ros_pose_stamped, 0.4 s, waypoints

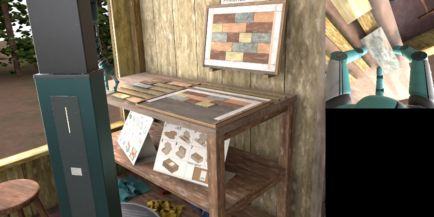R 505 182 20, 0 1 -100, -1 100 1, 68, tips 0 -42 152, 38 22 152, -36 21 152. Base. Camera -1157 -704 452, 91 31 -29, 30 -95 -8
pose: {position: {x: 0.5047, y: 0.1817, z: 0.0197}, orientation: {x: 0.004, y: -1.000, z: -0.003, w: 0.001}}
gripper: {position: 0.0683}
thumb: {thumb_x: 0.0000, thumb_y: -0.0418, thumb_z: 0.1519}
index: {index_x: 0.0379, index_y: 0.0219, index_z: 0.1523}
middle: {middle_x: -0.0362, middle_y: 0.0209, middle_z: 0.1524}
base: {forward: 0.0000, left: 0.0000, turn_left: 0.000}

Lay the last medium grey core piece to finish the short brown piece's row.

pose: {position: {x: 0.5076, y: 0.1486, z: 0.0477}, orientation: {x: 0.004, y: -1.000, z: -0.003, w: -0.004}}
gripper: {position: 0.0525}
thumb: {thumb_x: 0.0000, thumb_y: -0.0379, thumb_z: 0.1515}
index: {index_x: 0.0301, index_y: 0.0180, index_z: 0.1515}
middle: {middle_x: -0.0316, middle_y: 0.0182, middle_z: 0.1518}
base: {forward: -0.0001, left: 0.0000, turn_left: 0.000}
